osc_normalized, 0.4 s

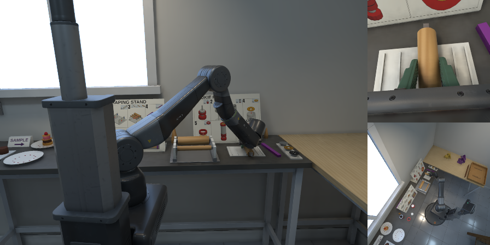R 608 -496 27, 74 6 -67, 7 -100 -1, 35. Base. Camera -648 -303 496, 96 12 -26, 12 -99 -2

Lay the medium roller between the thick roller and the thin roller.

[0.003, 0.001, 0.081, 0.009, 0.006, -0.021, 1.00, 0.000, 0.000, 0.000]
